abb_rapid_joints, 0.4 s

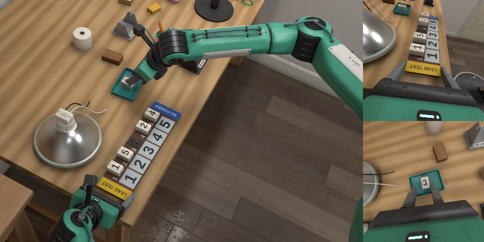R joints 75 55 -79 84 62 -64 43, 752 -426 66, 50 -8 -87, -17 -99 -1, 38. L joints 69 14 -82 60 -56 56 -75, 683 -89 16, -14 -81 -57, -99 16 1, 90. Torso joints 572. Camera 518 323 985, 5 -57 -82, -95 -28 14
T_ROB_R: MoveAbsJ [74.6,54.8,-79.1,83.6,61.5,-63.6,43.2], vmax, fine, tool0;
T_ROB_R: g_MoveTo 37.5;
T_ROB_L: MoveAbsJ [69.0,14.0,-81.9,59.6,-55.7,56.3,-74.7], vmax, fine, tool0;
T_ROB_L: g_MoveTo 89.8;
Set_torso [572.3];

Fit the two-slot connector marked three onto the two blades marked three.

T_ROB_R: MoveAbsJ [73.4,54.6,-79.3,82.4,61.1,-62.0,42.7], vmax, fine, tool0;
T_ROB_L: MoveAbsJ [69.1,13.9,-82.1,59.4,-55.8,56.3,-74.5], vmax, fine, tool0;
T_ROB_L: g_MoveTo 79.8;
